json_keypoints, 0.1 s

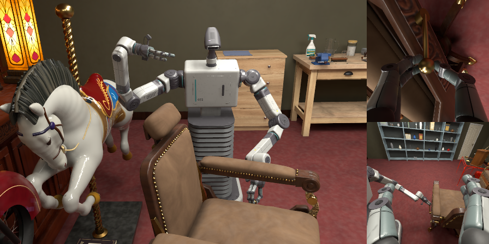R 522 -236 1358, 21 96 -20, 97 -19 13, 126, tips 0 -75 146, 12 74 147, -12 74 147. L 690 203 602, 61 -25 -75, -45 67 -59, 18, tips 0 18 145, 12 -17 147, -12 -18 146. Camera 2112 -100 1648, -93 -4 -38, -3 100 -3
{"right": {"points": [497.3, -351.1, 1381.6, 451.3, -222.5, 1348.4, 593.6, -249.9, 1366.7], "thumb": [0.0, -74.9, 145.6], "index": [11.5, 73.6, 146.7], "middle": [-11.5, 73.6, 146.7]}, "left": {"points": [616.7, 233.1, 691.4, 681.7, 215.5, 590.2, 698.9, 189.8, 613.0], "thumb": [0.0, 17.9, 144.7], "index": [11.5, -16.9, 146.5], "middle": [-11.5, -18.3, 146.0]}}

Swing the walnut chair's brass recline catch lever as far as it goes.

{"right": {"points": [496.4, -351.9, 1381.7, 450.5, -223.4, 1348.3, 592.8, -250.8, 1366.9]}, "left": {"points": [612.5, 223.1, 704.1, 681.4, 198.8, 608.1, 690.3, 181.7, 621.8], "thumb": [0.0, -4.4, 134.4], "index": [11.5, -1.7, 139.1], "middle": [-11.5, -1.3, 139.4]}}
